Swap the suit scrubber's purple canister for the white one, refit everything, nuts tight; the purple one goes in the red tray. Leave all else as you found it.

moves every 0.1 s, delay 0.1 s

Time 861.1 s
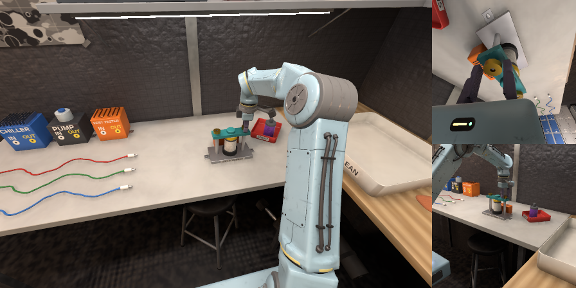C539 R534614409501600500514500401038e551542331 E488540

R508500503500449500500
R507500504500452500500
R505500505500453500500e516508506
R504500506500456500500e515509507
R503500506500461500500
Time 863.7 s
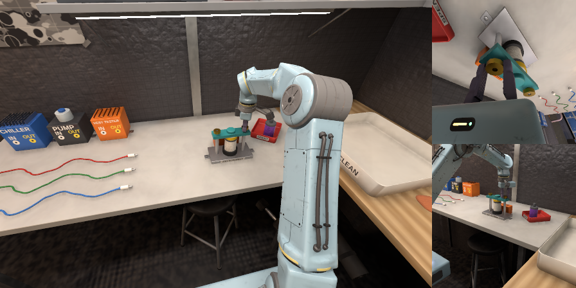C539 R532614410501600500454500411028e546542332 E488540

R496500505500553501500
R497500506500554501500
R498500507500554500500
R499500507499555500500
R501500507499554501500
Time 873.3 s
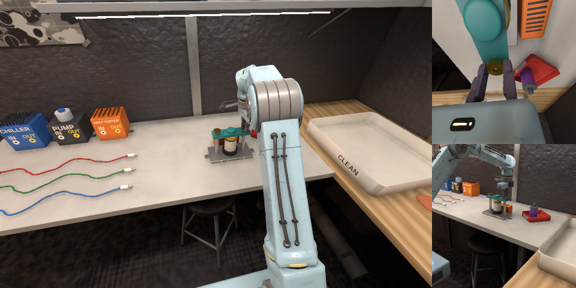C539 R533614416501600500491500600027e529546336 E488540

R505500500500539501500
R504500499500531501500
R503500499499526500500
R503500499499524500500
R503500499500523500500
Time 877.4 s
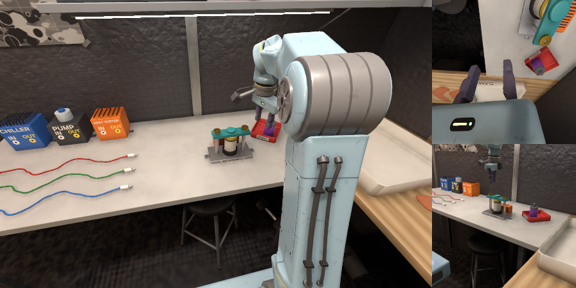C539 R539586385500600501443500582043e536526303 E488540

R500499498499496500500
hold
hold
hold
hold
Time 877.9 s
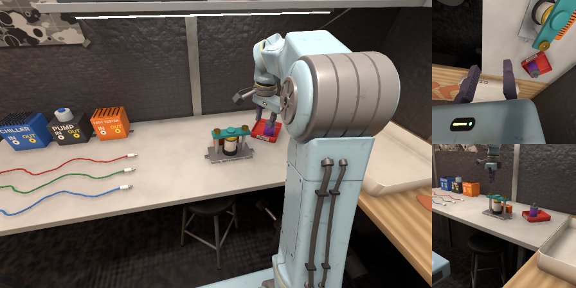C539 R539585384500600500440500580043e536526302 E488540

hold
hold
hold
hold
hold
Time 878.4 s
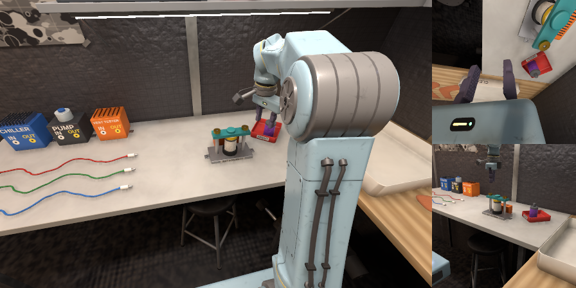C539 R539585384500600500440500580043e536526302 E488540

done
